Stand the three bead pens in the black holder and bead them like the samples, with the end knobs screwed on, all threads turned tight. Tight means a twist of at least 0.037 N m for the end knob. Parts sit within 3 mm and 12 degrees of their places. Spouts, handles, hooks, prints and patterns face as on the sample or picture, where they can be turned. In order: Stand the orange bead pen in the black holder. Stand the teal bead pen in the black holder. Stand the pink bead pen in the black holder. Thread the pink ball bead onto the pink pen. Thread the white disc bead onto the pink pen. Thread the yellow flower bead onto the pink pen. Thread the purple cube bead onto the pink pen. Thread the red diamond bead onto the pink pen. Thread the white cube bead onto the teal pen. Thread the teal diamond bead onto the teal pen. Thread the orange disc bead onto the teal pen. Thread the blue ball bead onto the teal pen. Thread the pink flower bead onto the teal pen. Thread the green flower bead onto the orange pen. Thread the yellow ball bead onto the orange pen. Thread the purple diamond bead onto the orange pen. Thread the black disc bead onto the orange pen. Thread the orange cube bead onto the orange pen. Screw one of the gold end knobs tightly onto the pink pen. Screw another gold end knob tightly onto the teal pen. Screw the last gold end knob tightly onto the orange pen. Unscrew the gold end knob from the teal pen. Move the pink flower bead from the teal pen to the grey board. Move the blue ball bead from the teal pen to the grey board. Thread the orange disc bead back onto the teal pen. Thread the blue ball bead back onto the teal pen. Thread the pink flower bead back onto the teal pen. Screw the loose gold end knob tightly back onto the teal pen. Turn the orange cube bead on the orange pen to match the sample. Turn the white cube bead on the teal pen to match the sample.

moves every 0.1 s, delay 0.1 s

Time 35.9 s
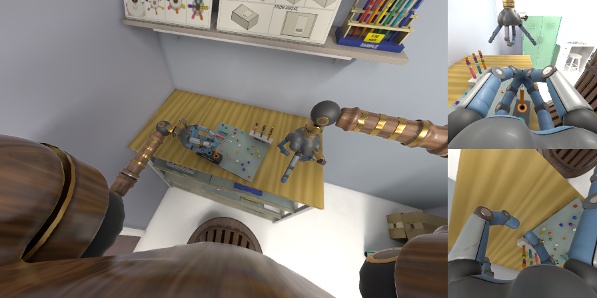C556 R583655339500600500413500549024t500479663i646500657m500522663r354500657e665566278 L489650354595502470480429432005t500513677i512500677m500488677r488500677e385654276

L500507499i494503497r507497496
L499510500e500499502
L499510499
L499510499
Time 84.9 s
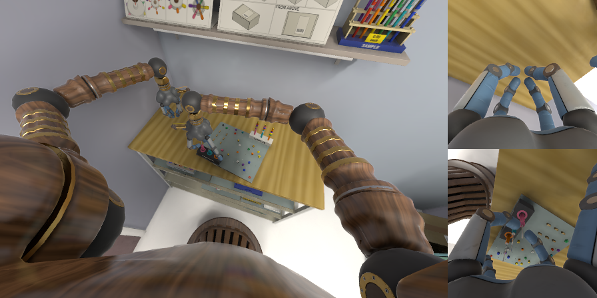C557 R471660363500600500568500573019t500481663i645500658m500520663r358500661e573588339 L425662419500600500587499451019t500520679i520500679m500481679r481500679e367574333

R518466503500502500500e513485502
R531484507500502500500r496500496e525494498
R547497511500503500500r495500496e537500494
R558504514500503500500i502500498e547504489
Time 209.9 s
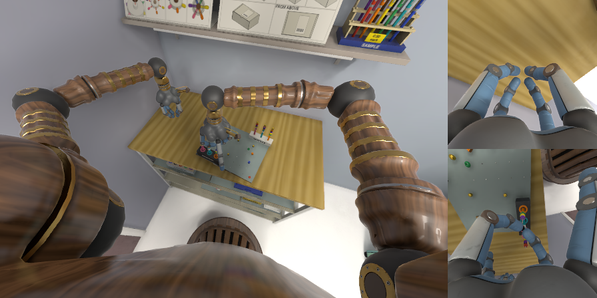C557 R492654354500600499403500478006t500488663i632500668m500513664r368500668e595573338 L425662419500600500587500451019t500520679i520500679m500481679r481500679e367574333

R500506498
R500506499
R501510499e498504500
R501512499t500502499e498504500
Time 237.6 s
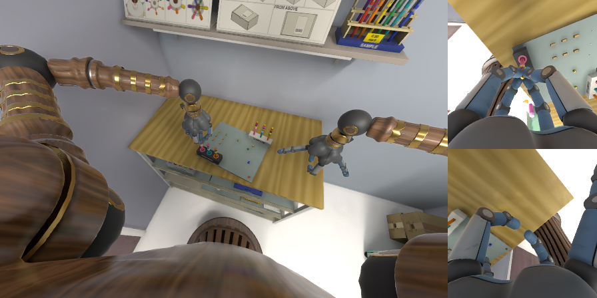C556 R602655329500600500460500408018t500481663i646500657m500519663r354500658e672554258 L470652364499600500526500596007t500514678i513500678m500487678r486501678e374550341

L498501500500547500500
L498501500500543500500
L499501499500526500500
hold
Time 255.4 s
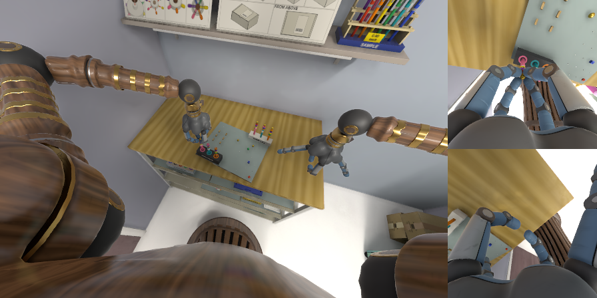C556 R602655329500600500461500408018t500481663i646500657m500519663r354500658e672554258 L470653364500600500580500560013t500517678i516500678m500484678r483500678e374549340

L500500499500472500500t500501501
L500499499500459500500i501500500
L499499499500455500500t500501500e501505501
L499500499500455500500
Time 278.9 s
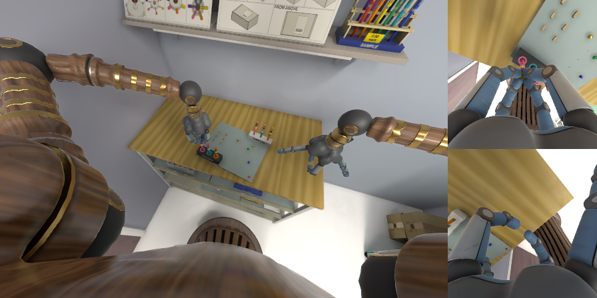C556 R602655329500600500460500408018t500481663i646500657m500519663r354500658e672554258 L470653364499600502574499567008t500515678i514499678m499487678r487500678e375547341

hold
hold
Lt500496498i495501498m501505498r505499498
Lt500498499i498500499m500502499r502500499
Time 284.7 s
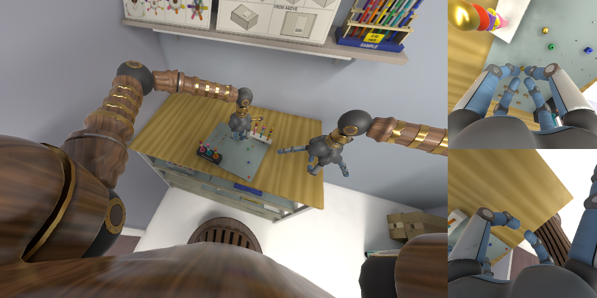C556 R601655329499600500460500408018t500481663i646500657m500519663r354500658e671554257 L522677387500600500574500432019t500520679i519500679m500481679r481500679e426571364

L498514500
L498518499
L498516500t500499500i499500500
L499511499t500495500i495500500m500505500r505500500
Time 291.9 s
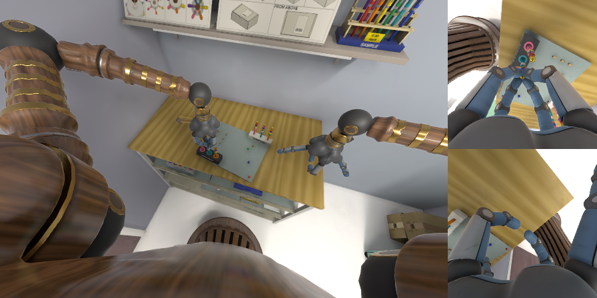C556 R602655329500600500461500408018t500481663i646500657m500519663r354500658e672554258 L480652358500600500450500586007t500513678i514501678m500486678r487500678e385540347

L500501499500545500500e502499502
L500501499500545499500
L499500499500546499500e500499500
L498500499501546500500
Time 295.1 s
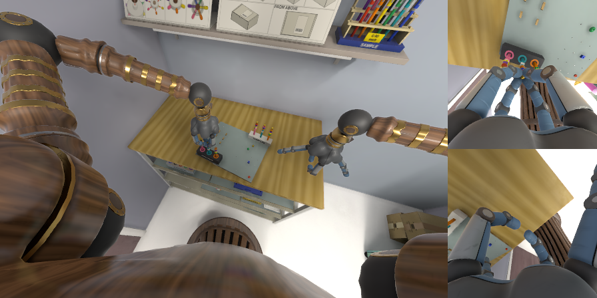C556 R602655329500600500461500408018t500481663i646500657m500519663r354500658e672554258 L480652358500600500581500559008t500514678i514500679m500486678r486500679e386538347

Lt500501500i502500500m500499500r499500500
Lt500502499i502500499m500498499r498500499
Lt500502500
Li501500500m500498500r498500500
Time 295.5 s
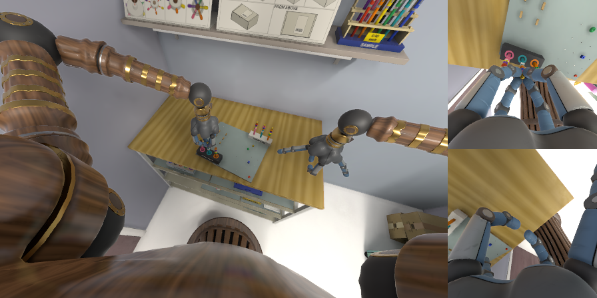C556 R602655329500600500461500408018t500481663i646500657m500519663r354500658e672554258 L480652358500600500581500559012t500516678i516500678m500484678r484500678e386538347

Lt500501500i502500500
L499499499500494500500t500501501r498500501
L499500499500476500500t500502501m500499501
L499500499500460500500i501500501m500499501e500504501
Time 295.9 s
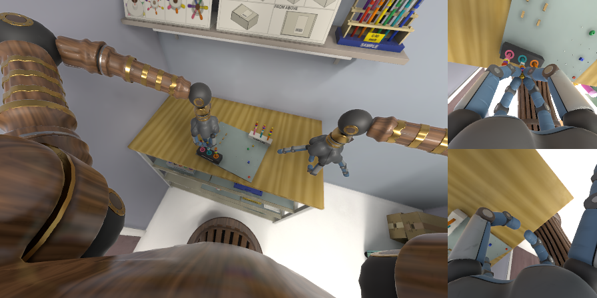C556 R602655329500600500461500408018t500481663i646500657m500519663r354500658e672554258 L480653358500600500570500572015t500517679i517500678m500483678r483500679e386539347

L499500499500455500500t500501500i501500501m500499501r499500500
L499499499500454500500m500499500e500503501
L499499499500454500500
L500500499500454500500e500503501
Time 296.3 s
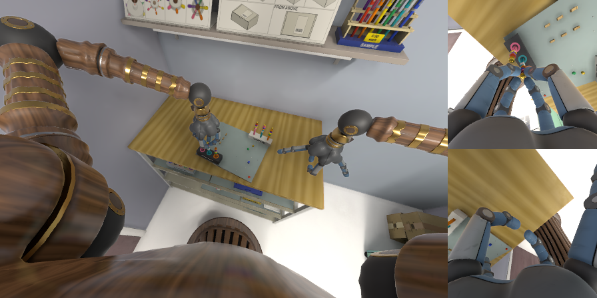C556 R602655329500600500460500408018t500481663i646500657m500519663r354500658e672554258 L480653358500600500506500600017t500518679i518500679m500482679r482500679e385540347

L500500499500454500500
L499500499500454500500
L499500499500453500500e500504501
L499500499500453500500
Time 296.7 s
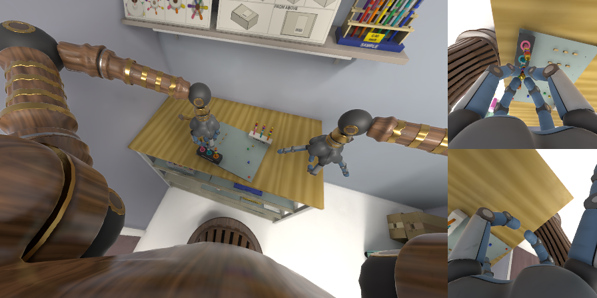C556 R602655329500600500461500408018t500481663i646500657m500519663r354500658e672554258 L480653358500600500439501579017t500518679i518500679m500482679r482500679e384541347

L500499499500454500500e501503501
L499499499500454500500
L499499499500454500500e501504501
L499500499500454500500
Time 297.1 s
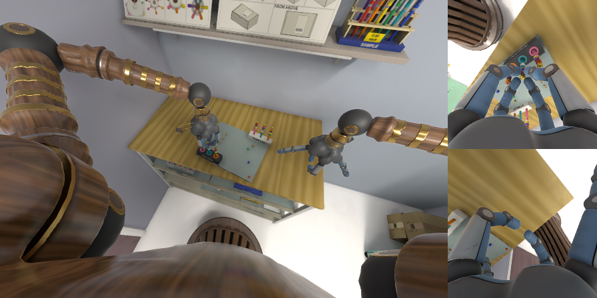C556 R602655329500600500461500408018t500481663i646500657m500519663r354500658e672554258 L480653358500600500402500519017t500518679i518500679m500482679r482500679e384543346

L500500499500454500500e502505502
L500500499500454500500
L499499500500454500500e501505501
L499500500500454500500
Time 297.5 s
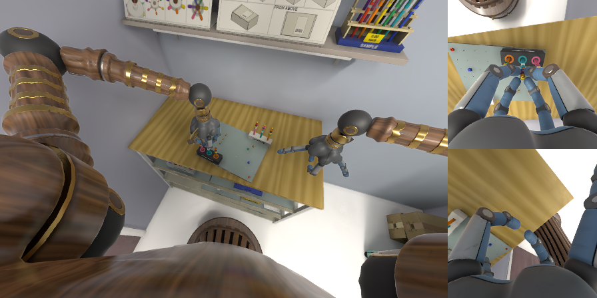C556 R602655329500600500460500408018t500481663i646500657m500519663r354500658e672554258 L480653359500600500414500450017t500518679i518500679m500482679r482500679e383545347

L499500499500454500500e498505500
L499500499500453500500
L499499499500453500500e498504500
L499499499500454499500
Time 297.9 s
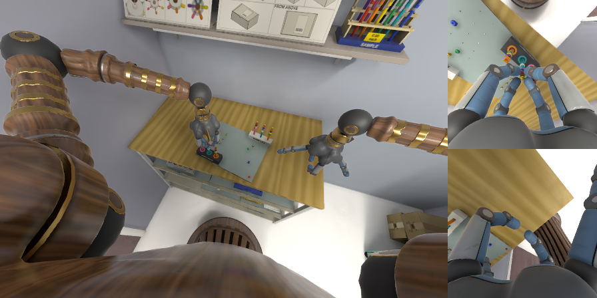C556 R602655329500600500461500408018t500481663i646500657m500519663r354500658e672554258 L480653359500600500469500405017t500518679i518500679m500482679r482500679e383546346

L499500499500454500500e500505501
L499500499500454500500
L499499499500454500500e499506500
L499500499500454500500
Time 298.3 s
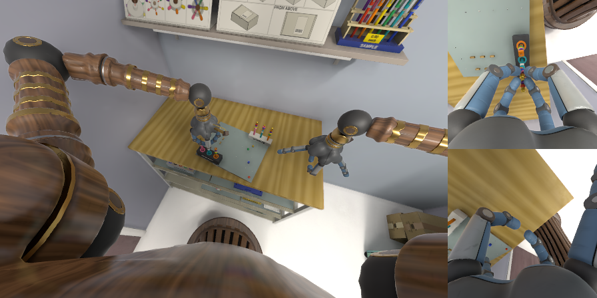C556 R602655329499600500460500408018t500481663i646500657m500519663r354500658e672554258 L480653359500600499539499408017t500518679i518500679m500482679r482500679e382549346

L500499499500454500500e501506501
L499499499500454500500
L499500499500459500500e498505500
L499500499501469500500
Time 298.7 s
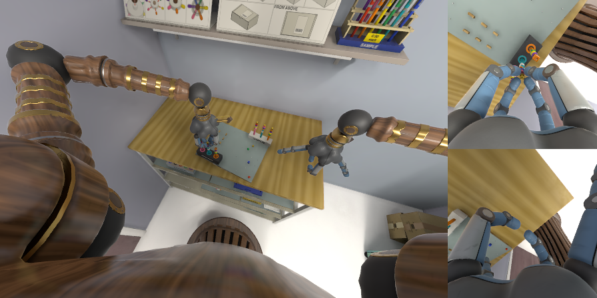C556 R602655329500600500460500408018t500481663i646500657m500519663r354500658e672554258 L480653359500600499589499454017t500518679i518500679m500482679r482500679e381551346

L499500499501479500500t500495500i495500500m500504500r505500500
L499500499500488500500
L499499499500503500500t500495500i494500500m500505500
L500499499500526500500t500499500i498500499m500501500r501500500e504496502
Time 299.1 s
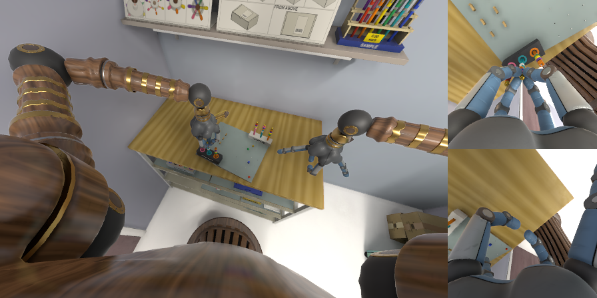C556 R602655329500600500460500408018t500481663i646500657m500519663r354500658e672554258 L480653359500600500595500469010t500514679i515500680m500484679r485500679e381552346

L500500499500542500500t500497498i494500496m500505497r505500497
L499500499500547500500t500494496i491500494m500508494r509500494e502494501
L499499499500547500500m500508495
L499499499500546500500t500495497e502495501
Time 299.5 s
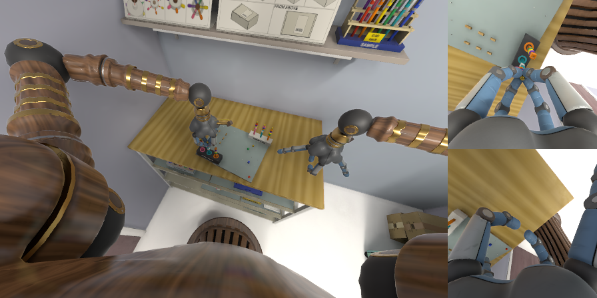C556 R602655329500600500461500408018t500481663i646500657m500519663r354500658e672554258 L480653359500600500554500416008t500513678i513500678m500486678r486500678e382549346

L499499499500546500500r507500496
L499499499500547500500e504495502
L500499499500547500500
L500500500500546500500e504496502
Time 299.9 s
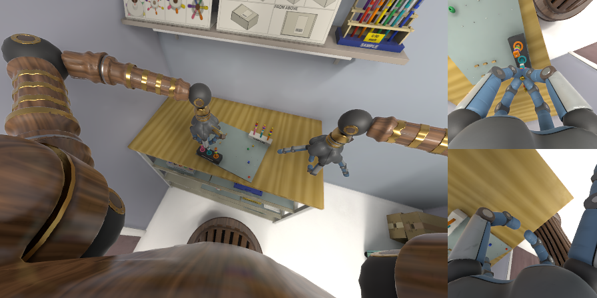C556 R602655329500600500460500408018t500481663i646500657m500519663r354500658e672554258 L480653359500600500485500401008t500513678i513500678m500486678r486500678e382547347

L499500499500546500500
L499499499500547500500e503495501
L499500499500547500500
L499500499500546500500e501497501
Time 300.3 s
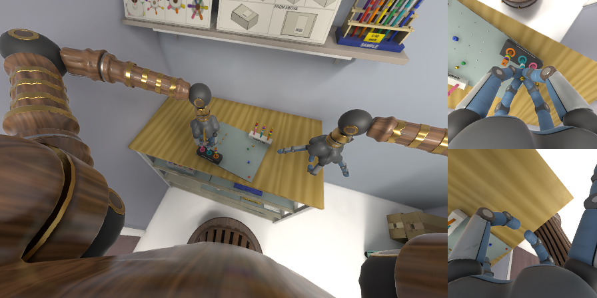C556 R602655329500600500461500408018t500481663i646500657m500519663r354500658e672554258 L480653359500600500423500436008t500513678i513500678m500486678r486500678e383545347

L499499499500546500500
L500499499500546500500e504496502
L500499499500546500500
L499499499500547500500e503497501
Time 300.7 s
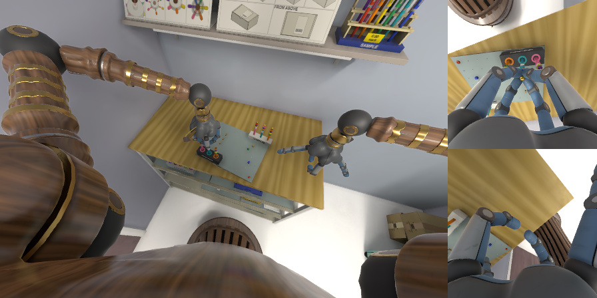C556 R602655329500600500460500408018t500481663i646500657m500519663r354500658e672554258 L480653359500600500400500502008t500513678i513500678m500486678r486500678e384543347

L499500499500547500500
L499500499500546500500e502496501
L499499499500546500500
L499499499500547500500i493501496m501506497r507499496e502498501
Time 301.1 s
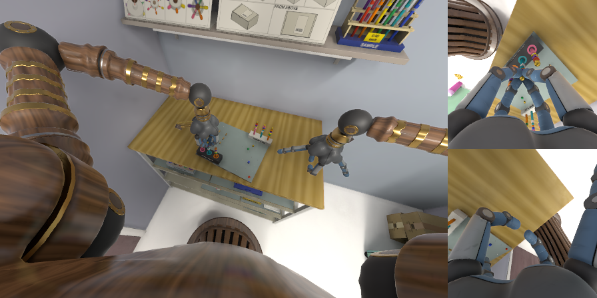C556 R602655329500600500461500408018t500481663i646500657m500519663r354500658e672554258 L480653359500600500427500568008t500513678i513500678m500486678r486500678e385541347

L500500499500547499500
L499500499500546499500e503499501
L499499499501546500500
L499499499501547500500e503497501
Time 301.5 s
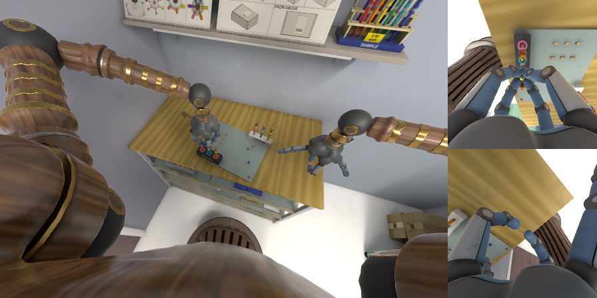C556 R602655329500600500460500408018t500481663i646500657m500519663r354500658e672554258 L480653359500600500490500600008t500513678i513500678m500486678r486500678e385540347

L499500499500547500500
L499499499500546500500e502498501
L499499499500546500500
L499500499500546500500e502498501
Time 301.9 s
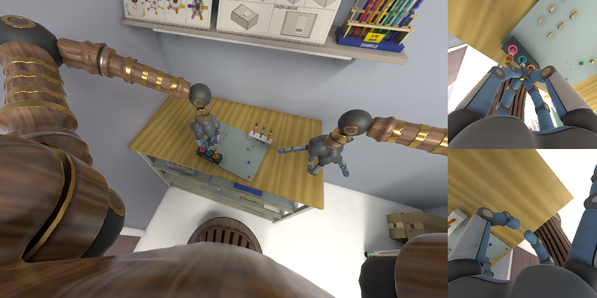C556 R602655329500600500461500408018t500481663i646500657m500519663r354500658e672554258 L480653359500600500559500581008t500513678i513500678m500486678r486500678e386539347

L499500499500536499500
L500499499500517499500
hold
hold
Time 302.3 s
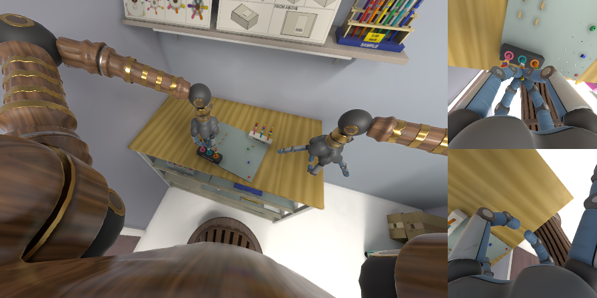C556 R602655329500600500461500408018t500481663i646500657m500519663r354500658e672554258 L480653358500600500582500557008t500513678i513500678m500486678r486500678e386539347

hold
hold
hold
hold
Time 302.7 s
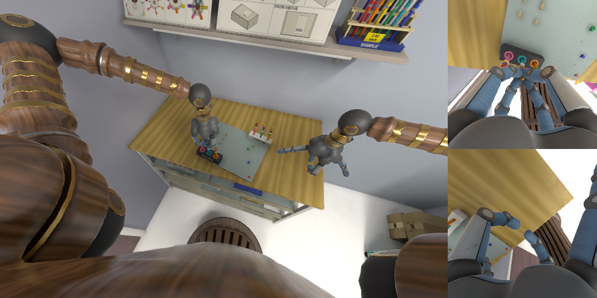C556 R602655329500600500461500408018t500481663i646500657m500519663r354500658e672554258 L480653359501600500582500558008t500513678i513500678m500486678r486500678e386539347

hold
hold
Lm499507496r507501496
hold
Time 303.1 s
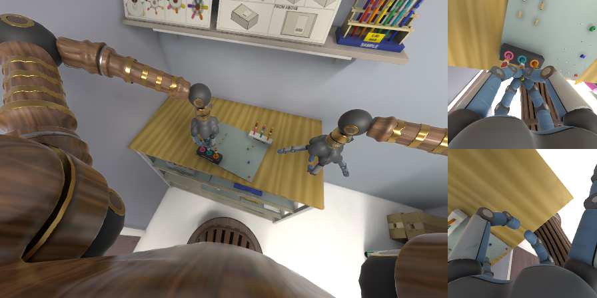C556 R602655329500600500461500408018t500481663i646500657m500519663r354500658e672554258 L480653359501600500582500558008t500513678i513500678m500486678r486500678e386539347

hold
hold
hold
hold
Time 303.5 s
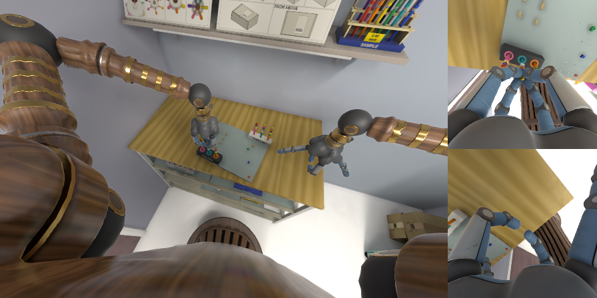C556 R602655329500600500461500408018t500481663i646500657m500519663r354500658e672554258 L480653359501600500582500558007t500513678i513500678m500486678r486500678e386539347

hold
hold
hold
hold
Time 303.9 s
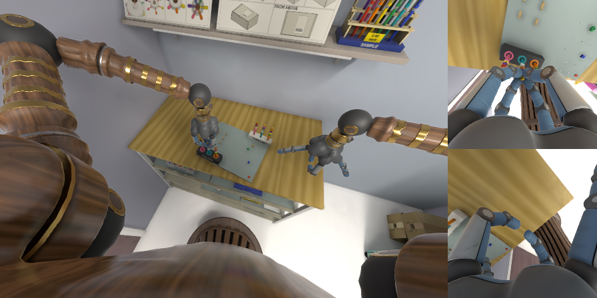C556 R602655329500600500461500408018t500481663i646500657m500519663r354500658e672554258 L480653359501600500582500558007t500513678i513500678m500486678r486500678e386539347

Lm501506497r507500497
hold
hold
Lt500496498i495500498m500505498r505500498
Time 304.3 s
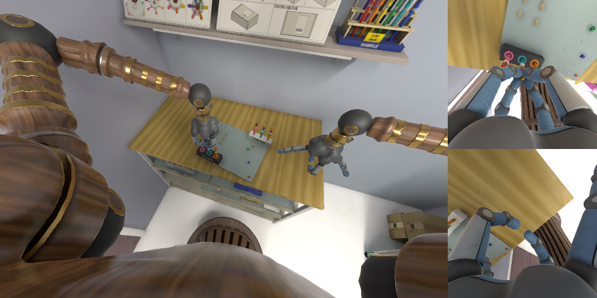C556 R602655329500600500461500408018t500481663i646500657m500519663r354500658e672554258 L480653359501600500582500558008t500513678i513500678m500486678r486500678e386539347

Lt500499499i498500499m500502499r502500499
Lt500501500i501500500m500499500r499500500
Lt500501500r498500500
Lt500502500i502500500m500498500
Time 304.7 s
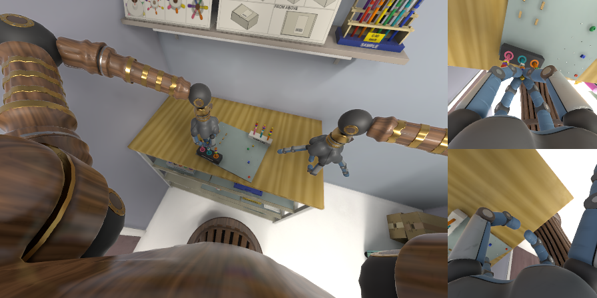C556 R602655329500600500461500408018t500481663i646500657m500519663r354500658e672554258 L480653359501600500582500558010t500514678i515500679m500484678r485500679e386539347

Lr498500500
hold
Lt500502500i502500500
L499499499500497500500m500499500r499500500
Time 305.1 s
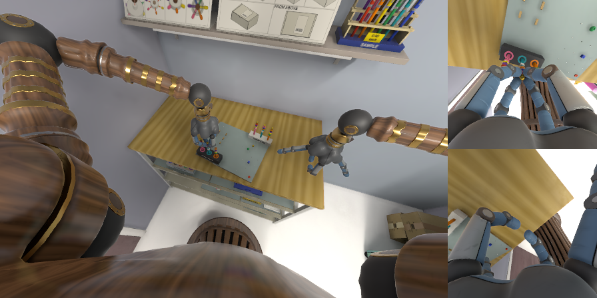C556 R602655329500600500461500408018t500481663i646500657m500519663r354500658e672554258 L480653359501600500582500558013t500516678i516500679m500483678r483500679e386539347

L499499499500480500500t500502500i502500500r499500500e502500501
L499499500500462500500
L499500499501455500500r499500500e500502501
L499500499501454500500
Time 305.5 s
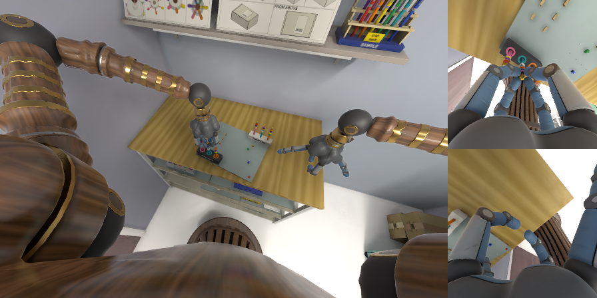C556 R602655329500600500461500408018t500481663i646500657m500519663r354500658e672554258 L480653359500600500545500589016t500518678i518500679m500482678r482500679e386539347

L499499499500453500500m500499500e500504501
L499499499500453500500m500499500
L499499499500454500500m500499500e500503501
L499500499500454500500m500500501
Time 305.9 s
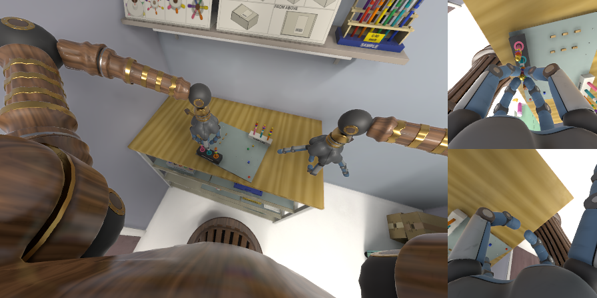C556 R602655329500600500461500408018t500481663i646500657m500519663r354500658e672554258 L480653359500600501475500597017t500518678i518500679m500482678r482500679e385540347

L499500499500453500500
L500499499500453500500e502505502
L499499499500454500500
L499499499501454500500e501504501
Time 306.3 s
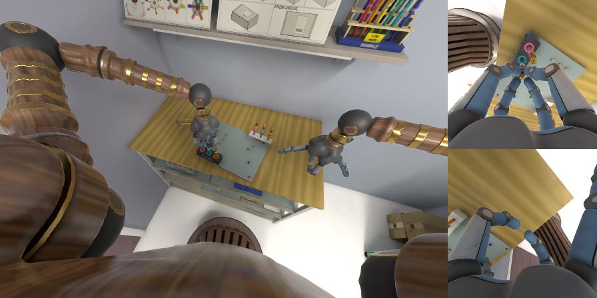C556 R602655329500600500461500408018t500481663i646500657m500519663r354500658e672554258 L480653359500600500417500556017t500518678i518500679m500482679r482500679e384542347

L499500499501454500500
L500499499500454500500e502504502
L500499499500453500500
L499499499500453500500e500505501
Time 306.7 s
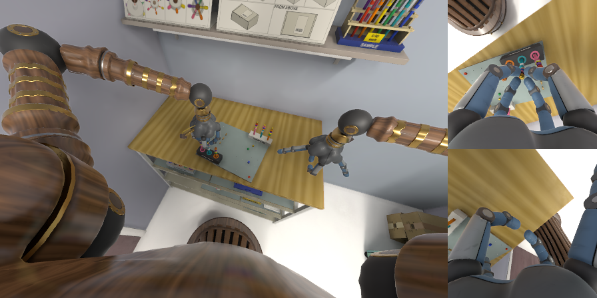C556 R602655329500600500461500408018t500481663i646500657m500519663r354500658e672554258 L480653359499600501401499487016t500518678i518500679m500482679r482500679e384544347

L499500499500454499500
L499499499501454500500e500505501
L499499499500454500500
L499500499500454500500e500505501
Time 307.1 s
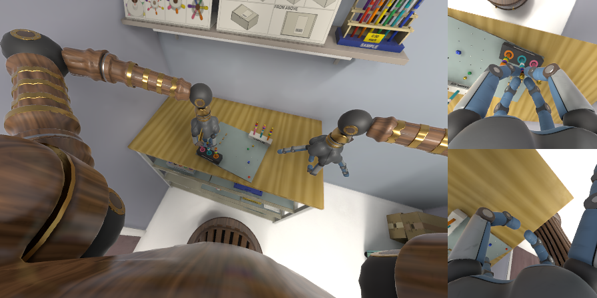C556 R602655329500600500461500408018t500481663i646500657m500519663r354500658e672554258 L480653359499600500434499425016t500518678i518500679m500482679r482500679e383546347

L499500499500453500500
L500499499501454500500e498505500
L499499499501454500500
L499499499500454500500e498505500
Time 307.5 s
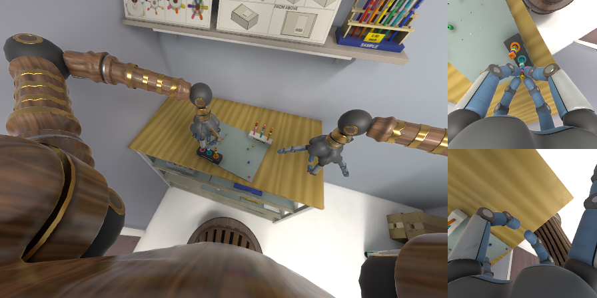C556 R602654329500600500461500408018t500481663i646500657m500519663r354500658e672554258 L480652359499600500500500400016t500518678i518500679m500482679r482500679e383548347

L499499499500453499500
L499500499501453500500e498505500
L499500499501454500500
L499499499500454500500e499506500
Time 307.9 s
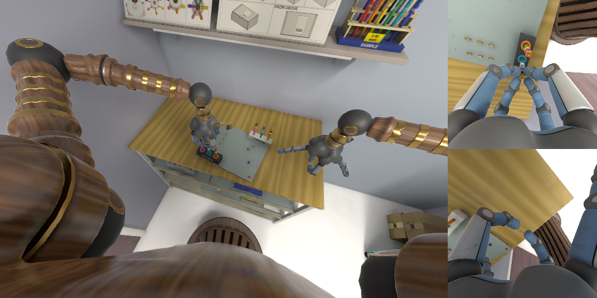C556 R602655329500600500460500408018t500481663i646500657m500519663r354500658e672554258 L480653359499600500567500425016t500518678i518500679m500482679r482500679e382550346

L499499499500457500500
L499500499501467500500
L499500499501477499500t500497500i497500500m500504499r503500500e501502500
L500499499500486499500t500496501i495500500m500505500r504500500
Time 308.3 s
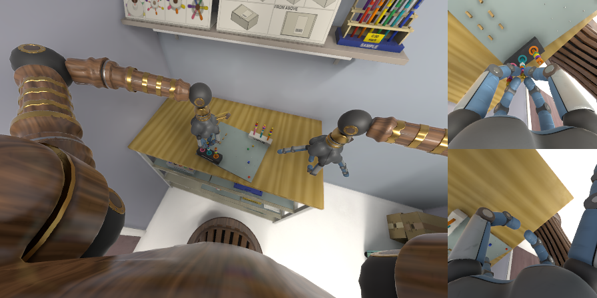C556 R602655329500600500460500408018t500481663i646500657m500519663r354500658e672554258 L480653359500600500595500469016t500518678i518500679m500482679r482500679e381552346

L500499499500499500500m500505500r504500500
L499500499500522500500t500496500i495500500m500504500r505500500
L499500499500540500500t500498498i496500498m500504497r504500498e502497501
L499500499500546500500t500495496i492500495m500508494r508500495
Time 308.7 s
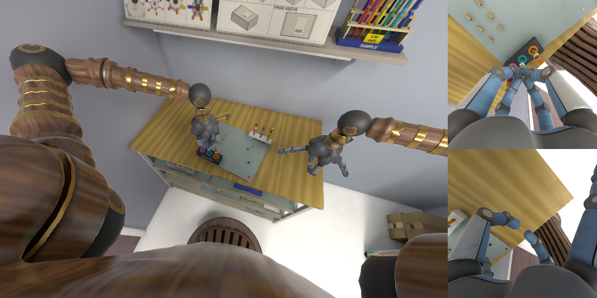C556 R602655329500600500461500408018t500481663i646500657m500519663r354500658e672554258 L480653359500600500583500444009t500514679i514500679m500486679r485500679e381551346

L499500499500547500500e505495502
L499499499500547500500
L499499499500546500500i494500496m501506497r507499496e505495502
L499499499500546500500
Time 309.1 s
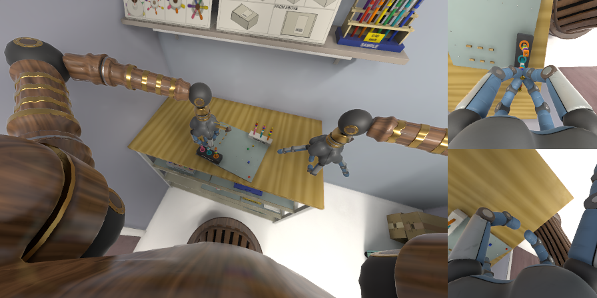C556 R602655329500600500461500408018t500481663i646500657m500519663r354500658e672554258 L480653359499600500525500403007t500514678i513500678m500487678r486501678e382548346

L500499500500547500500e504496502
L500500499500547500500
L499500499500546501500e503496502
L499499499500546501500
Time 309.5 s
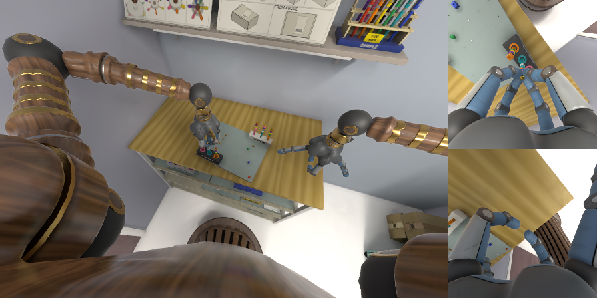C556 R602655329500600500460500408018t500481663i646500657m500519663r354500658e672554258 L480653359499600500455500411008t500514678i513500678m500486678r486500678e383547347

L499499499499547500500e503495501
L499500499499547500500
L499500499500546500500e502496501
L499499499500546500500
